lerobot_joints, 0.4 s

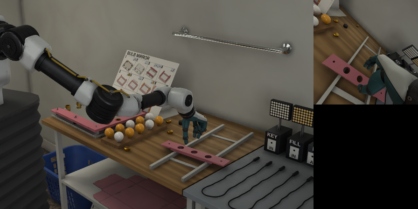R joints 3 57 75 57 -47 1, 430 -620 87, 0 1 -100, 97 -22 0, 57, tips 15 10 124, 24 83 125, 6 83 125, -10 40 66, -22 40 59. Torso joints 399. Base. Camera -1034 -1138 779, 86 39 -34, 41 -91 -1
{"j1.pos": 2.8, "j2.pos": 57.0, "j3.pos": 75.3, "j4.pos": 57.2, "j5.pos": -47.1, "j6.pos": 0.8, "grip.pos": 60, "thumb_x.pos": 14.8, "thumb_y.pos": 10.4, "thumb_z.pos": 123.9, "index_x.pos": 23.9, "index_y.pos": 82.7, "index_z.pos": 125.4, "middle_x.pos": 6.4, "middle_y.pos": 82.9, "middle_z.pos": 125.1, "ring_x.pos": -9.8, "ring_y.pos": 40.2, "ring_z.pos": 66.1, "little_x.pos": -21.7, "little_y.pos": 39.6, "little_z.pos": 59.2, "t1.pos": 398.8, "forward.pos": 0.0, "left.pos": 0.0, "turn_left.pos": 0.0}

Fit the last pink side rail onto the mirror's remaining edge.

{"j1.pos": 2.6, "j2.pos": 56.8, "j3.pos": 73.8, "j4.pos": 56.0, "j5.pos": -45.7, "j6.pos": 2.2, "grip.pos": 60, "thumb_x.pos": 14.7, "thumb_y.pos": 10.6, "thumb_z.pos": 123.9, "index_x.pos": 23.7, "index_y.pos": 82.9, "index_z.pos": 125.4, "middle_x.pos": 6.4, "middle_y.pos": 82.8, "middle_z.pos": 125.1, "ring_x.pos": -9.9, "ring_y.pos": 40.3, "ring_z.pos": 65.3, "little_x.pos": -21.5, "little_y.pos": 39.6, "little_z.pos": 59.3, "t1.pos": 398.8, "forward.pos": 0.1, "left.pos": 0.1, "turn_left.pos": 0.0}
